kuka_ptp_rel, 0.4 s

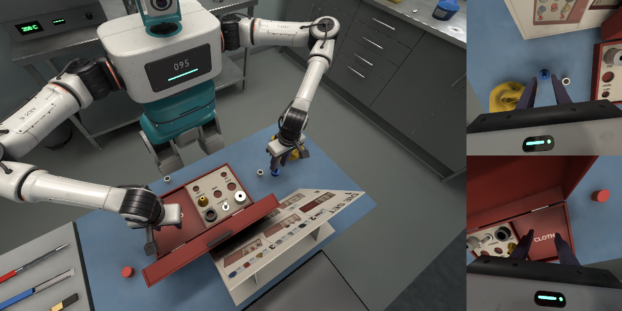R joints 100 53 -112 104 -82 75 -103, 431 -252 82, -8 6 -100, -48 -88 -1, 56. L joints 102 41 -119 104 -86 68 -123, 448 201 62, 0 0 -100, -5 -100 0, 38. Torso joints 366. Base. Camera 697 -200 783, -45 32 -83, 56 83 2

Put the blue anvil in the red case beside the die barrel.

R: PTP_REL {A1 -0.50, A2 8.39, A3 0.19, A4 -5.96, A5 -2.90, A6 1.28, A7 -15.88}
L: PTP_REL {A1 -0.22, A2 -0.23, A3 0.03, A4 -0.30, A5 0.04, A6 0.14, A7 -0.10}
